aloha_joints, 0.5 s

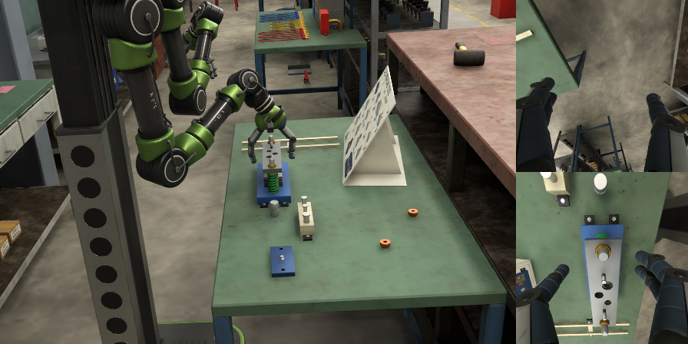R joints -50 -1 119 -27 -89 -141, 376 57 134, -1 -1 -100, -100 -7 1, 96, tips 0 -57 146, 12 55 147, -12 56 147. L joints 74 8 129 -51 -113 -126, 100 619 255, -6 15 -99, -91 39 12, 126, tips 0 75 145, 12 -74 147, -12 -74 147. Torso joints 714. Base. Camera 405 -1564 822, -4 91 -41, 100 2 -6
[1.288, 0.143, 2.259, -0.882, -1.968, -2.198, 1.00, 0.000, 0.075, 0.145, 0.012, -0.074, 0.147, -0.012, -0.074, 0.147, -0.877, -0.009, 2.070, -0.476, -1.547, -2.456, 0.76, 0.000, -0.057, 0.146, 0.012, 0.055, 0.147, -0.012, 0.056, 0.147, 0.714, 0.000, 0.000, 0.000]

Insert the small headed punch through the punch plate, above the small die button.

[1.287, 0.145, 2.255, -0.882, -1.966, -2.197, 1.00, 0.000, 0.075, 0.145, 0.012, -0.074, 0.147, -0.012, -0.074, 0.147, -0.536, -0.115, 2.104, -0.470, -1.466, -2.448, 0.41, 0.000, -0.034, 0.130, 0.012, 0.031, 0.131, -0.012, 0.033, 0.131, 0.714, 0.000, 0.000, 0.000]
